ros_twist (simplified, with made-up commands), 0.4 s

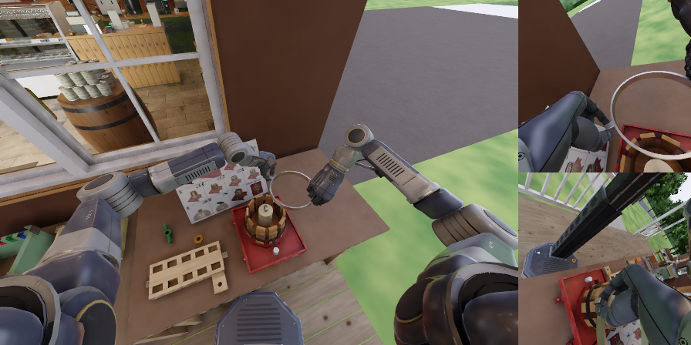R 418 -206 286, 11 18 -98, -82 57 1, 1, tips 15 32 124, 17 52 126, 6 45 63, -10 42 56, -22 41 51. L 529 -51 288, -11 -17 -98, -82 57 0, 0, tips 16 -37 124, 17 -58 125, 7 -45 62, -10 -43 56, -22 -42 51. Base. Camera 113 -2 801, 65 -2 -76, -2 -100 0

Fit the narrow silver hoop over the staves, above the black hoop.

right_twist: {linear: {x: -0.043, y: 0.065, z: 0.010}, angular: {x: 0.00, y: 0.01, z: -0.32}}
right_gripper: {position: 0.000}
right_thumb: {thumb_x: 0.000, thumb_y: 0.000, thumb_z: 0.000}
right_index: {index_x: 0.000, index_y: 0.000, index_z: 0.000}
right_middle: {middle_x: 0.000, middle_y: 0.000, middle_z: 0.000}
right_ring: {ring_x: 0.000, ring_y: 0.000, ring_z: 0.000}
right_little: {little_x: 0.000, little_y: 0.000, little_z: 0.000}
left_twist: {linear: {x: 0.002, y: 0.028, z: 0.008}, angular: {x: 0.01, y: 0.01, z: -0.31}}
left_gripper: {position: 0.000}
left_thumb: {thumb_x: 0.005, thumb_y: -0.001, thumb_z: 0.002}
left_index: {index_x: 0.001, index_y: 0.000, index_z: 0.003}
left_middle: {middle_x: 0.000, middle_y: 0.000, middle_z: 0.000}
left_ring: {ring_x: 0.000, ring_y: 0.000, ring_z: 0.000}
left_little: {little_x: 0.000, little_y: 0.000, little_z: 0.000}
cmd_vel: {linear: {x: 0.000, y: 0.000}, angular: {z: 0.000}}
